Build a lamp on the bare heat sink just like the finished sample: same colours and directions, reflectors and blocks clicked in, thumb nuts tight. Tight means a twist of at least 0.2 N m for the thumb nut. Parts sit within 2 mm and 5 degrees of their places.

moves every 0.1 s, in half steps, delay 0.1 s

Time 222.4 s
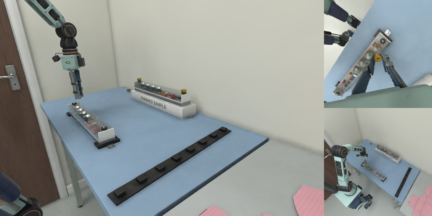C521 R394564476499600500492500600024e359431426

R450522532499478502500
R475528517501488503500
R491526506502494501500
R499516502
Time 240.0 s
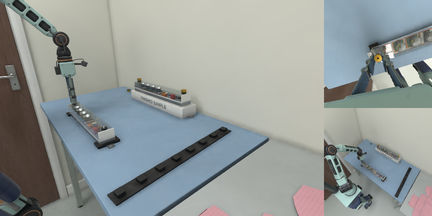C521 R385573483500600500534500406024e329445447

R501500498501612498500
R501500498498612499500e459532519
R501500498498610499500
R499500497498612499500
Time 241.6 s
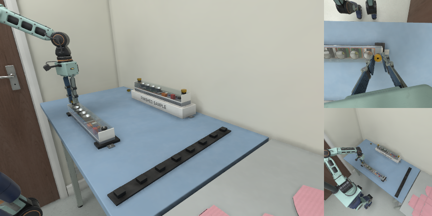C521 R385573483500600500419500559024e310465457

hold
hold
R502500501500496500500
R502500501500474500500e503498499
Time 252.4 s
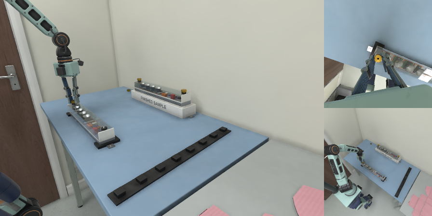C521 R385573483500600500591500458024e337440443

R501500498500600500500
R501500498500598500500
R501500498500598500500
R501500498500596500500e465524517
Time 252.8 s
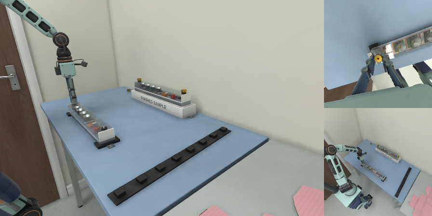C521 R386573483500600500538500407024e330444446

R501500498500598500500
R501500498500588500500
R500500500500570500500
R500500500500544500500
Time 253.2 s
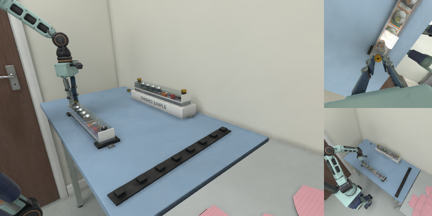C521 R386573483500600500474500404024e324449450

R500500500500518500500
R500500500500504500500
hold
hold
R500500500500518500500e488510507
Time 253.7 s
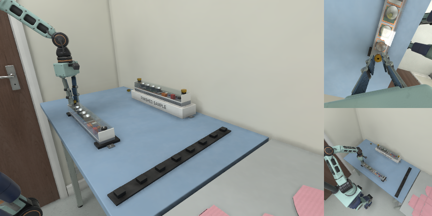C521 R386573483500600500465500406024e323449450

R500500500500540500500
R498500499500560500500
R498500499500572500500
R498500499500578500500
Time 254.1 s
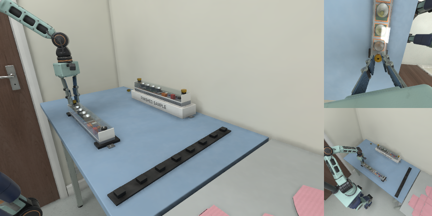C521 R386573482500600500441501419024e320452451

R500500500500580500500e474528514
R500500500500580500500
R500500500500580500500
R500500500500580500500
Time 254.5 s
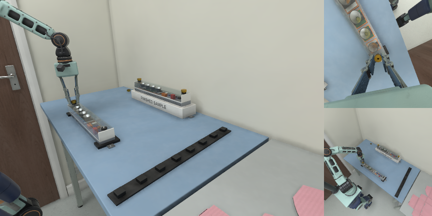C521 R386573482500600500406500466024e315457454

R500500500500582500500e479528510
R500500500500582500500
R500500500500580500500
R500500500500566500500
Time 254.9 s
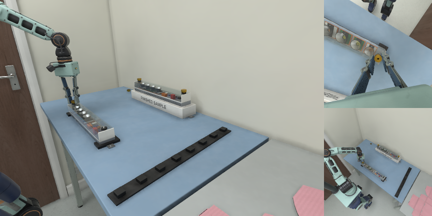C521 R385573482500600500403500524025e312462456

R500500500500552500500e487520508
R500500500500532500500
hold
hold
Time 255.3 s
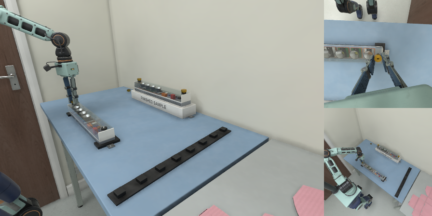C521 R385573483500600500418500558024e309466458

R500500500500500500511
hold
hold
hold
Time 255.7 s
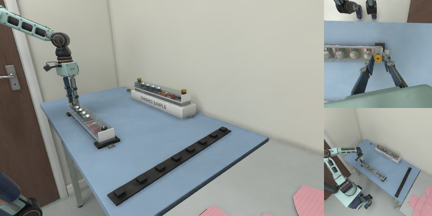C521 R385573483500600500419500558035e309466458

R500498500
R500490500
R498478499
R498460499
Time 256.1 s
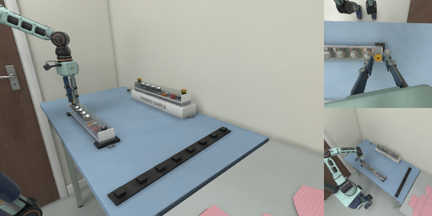C521 R385571483500600500419500558035e309465457

R500448500
R501456498
R500472500
R500488500
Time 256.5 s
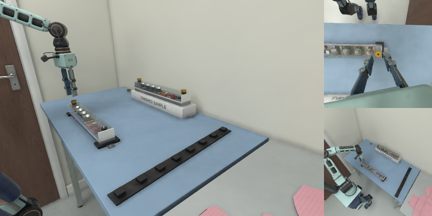C521 R385562482500600501419500558035e308460454

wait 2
R500500500
hold
B501502500
B503507500
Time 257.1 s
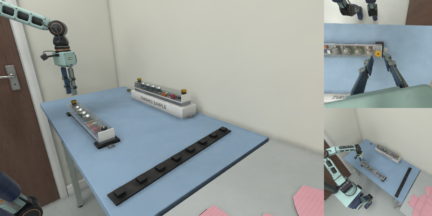C521 R385561483500600500419500558035e308460454

B506512500
B508517500
B510521500
B512526499
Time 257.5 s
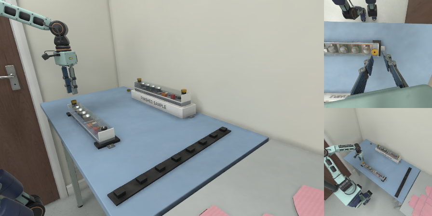C521 R384561488500600501419500558035e307460458

B514529499
B515531500
B516534500
B517536500
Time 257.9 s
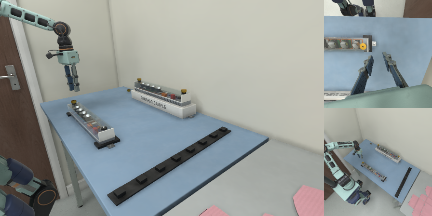C521 R381561501500600501419500558035e304460472

B517537499
B517536499
B517535500
B516534500
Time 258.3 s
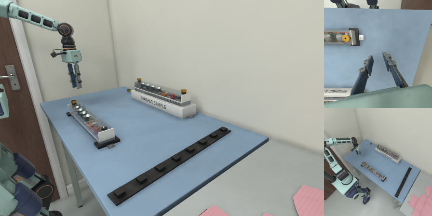C521 R377561520500600500419500559035e300460493

B515532500
B514531499
B513527499
B511523500
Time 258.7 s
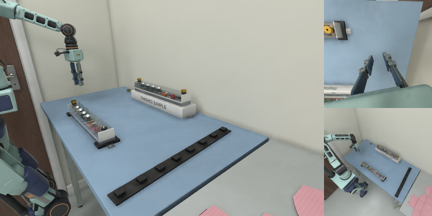C521 R374561534500600500419500559035e297460505

R501500498500502500500 B509519500
B507515500
R500500500 B504510500
B502505500
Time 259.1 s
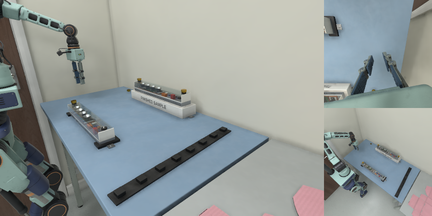C521 R372561544500600500420500559035e295460515

hold
hold
hold
hold
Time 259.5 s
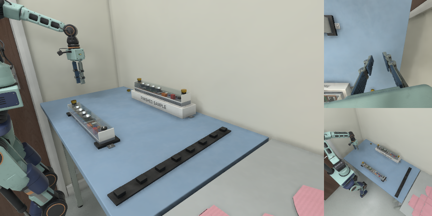C521 R372561544500600500420500559035e295460516

R502490501500498500504
R508480505500496500500
R525484516500486500500
R546498528500474500500
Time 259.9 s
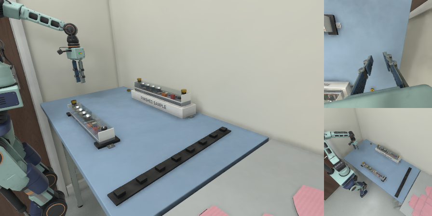C521 R373559545500600500419500558039e295459515

R566512541500460500500
R585520553500450500500e585526542
R596526558500444500500e596538544
R601528561503442499500e603540536
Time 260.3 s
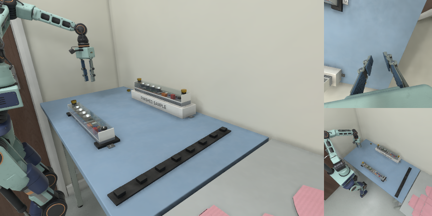C521 R386561553500600499406500533039e309462522

R601528561503442499500e606544529
R603528562503440499500e610550522
R601528564503442499500e611556513
R600528563504442498500e614562505
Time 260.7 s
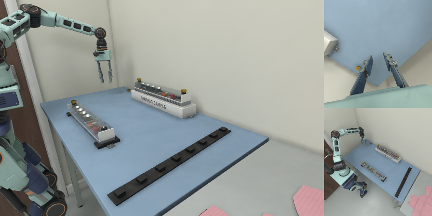C521 R411568568499600499401498483039e340476529

R594526557504446498500e610566496
R585524553503450499500
R570532543503460499500
R550542530504472498500
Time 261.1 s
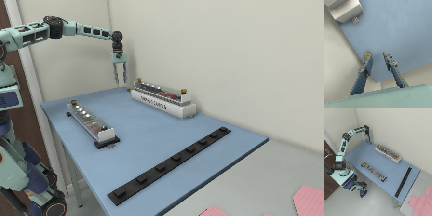C521 R428573579499600498414498449039e360489528

R527538520504484498500
R510530511
R502520504
hold
